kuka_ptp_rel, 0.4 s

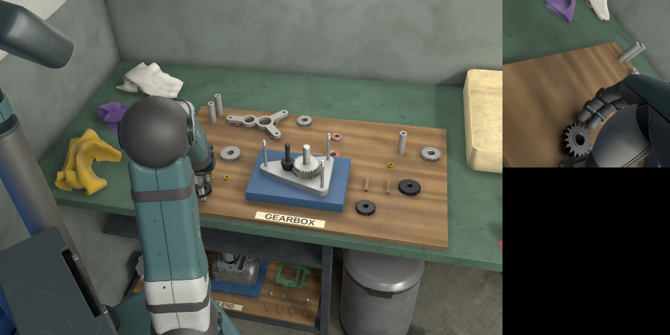R joints -57 11 130 2 -2, 301 402 27, 2 -1 -100, 52 85 0, 48, tips 15 15 125, 23 78 125, 6 78 125. Torso joints 479. Base. Camera -69 -478 930, 37 64 -67, 83 -55 -7

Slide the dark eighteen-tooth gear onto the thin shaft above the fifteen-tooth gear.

PTP_REL {A1 0.00, A2 0.34, A3 -0.01, A4 -0.32, A5 0.00}
GRIP(38.1)
SET_thumb({thumb_x -0.1, thumb_y 5.8, thumb_z 0.0})
SET_index({index_x -0.3, index_y -4.3, index_z 0.0})
SET_middle({middle_x 0.0, middle_y -5.2, middle_z 0.0})
